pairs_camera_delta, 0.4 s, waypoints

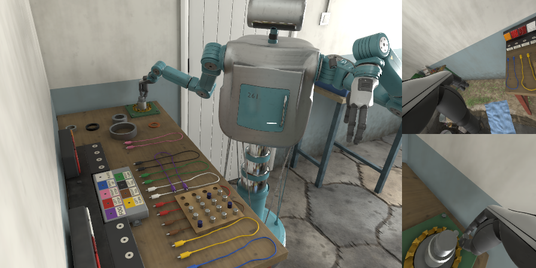R -342 -222 1739, -17 90 40, -65 -41 64, 4, tips 15 33 124, 16 58 125, 6 45 63. L 403 -15 798, -3 87 49, 30 -46 84, 96, tips 15 12 123, 21 -106 124, 4 -106 125. Base. Camera 1578, 3 -87 -49

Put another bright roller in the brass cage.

R: position x=+0 y=+4 z=+2 rotation rx=+0.1 ry=+0.0 rz=+0.0 grip=-4 thumb thumb_x=+1 thumb_y=+12 thumb_z=-4 index index_x=+2 index_y=-11 index_z=-4 middle middle_x=+0 middle_y=+0 middle_z=+0 | L: position x=+0 y=+0 z=+0 | base forward=+0 left=+0 turn_left=+0.0
